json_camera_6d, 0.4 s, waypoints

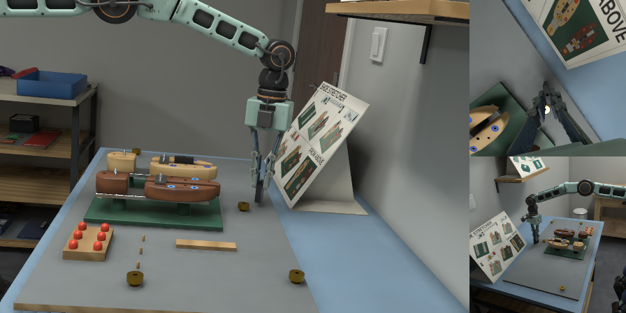R 61 52 1245, -10 96 25, 96 16 -24, 11. Base. Camera 1229, 10 -96 -25
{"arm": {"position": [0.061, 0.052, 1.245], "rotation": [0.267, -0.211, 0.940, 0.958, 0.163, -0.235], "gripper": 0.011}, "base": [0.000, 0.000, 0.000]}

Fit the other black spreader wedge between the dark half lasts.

{"arm": {"position": [0.041, 0.010, 1.215], "rotation": [0.783, -0.071, 0.618, 0.613, 0.262, -0.745], "gripper": 0.000}, "base": [0.000, 0.000, 0.000]}
